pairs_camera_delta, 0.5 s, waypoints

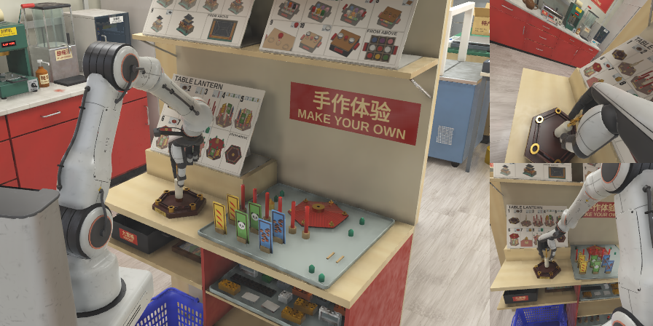R -219 48 1723, -5 93 37, -33 -37 87, 22, tips 21 36 176, 21 98 178, 9 61 105, -14 57 94, -31 55 85. Base. Camera 831, 0 -92 -39

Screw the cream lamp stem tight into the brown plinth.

position x=-1 y=+0 z=+1 rotation rx=-0.2 ry=-45.7 rz=-19.1 grip=+1 thumb thumb_x=+0 thumb_y=+0 thumb_z=+0 index index_x=+0 index_y=+0 index_z=+0 middle middle_x=+0 middle_y=+0 middle_z=+0 ring ring_x=+0 ring_y=+0 ring_z=+0 little little_x=+0 little_y=+0 little_z=+0 | base forward=+0 left=+0 turn_left=+0.0
